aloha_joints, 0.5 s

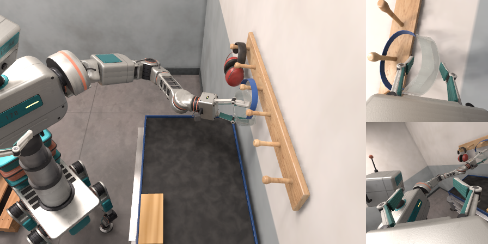R joints 78 20 -17 96 -80 98 -30, 389 -66 562, -38 92 -7, 89 35 -30, 144. L joints 39 69 -31 103 1 -53 1, 717 616 321, 91 38 14, 11 11 -99, 80. Torso joints 359. Camera 1057 -144 1133, -44 51 -74, 73 68 4
[0.680, 1.197, -0.546, 1.795, 0.013, -0.928, 0.015, 0.56, 1.360, 0.346, -0.299, 1.683, -1.394, 1.711, -0.526, 1.00, 0.359]

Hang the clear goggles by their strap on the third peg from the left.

[0.438, 1.378, -0.450, 2.092, 0.044, -1.157, 0.254, 0.70, 1.360, 0.346, -0.299, 1.682, -1.394, 1.712, -0.526, 1.00, 0.359]
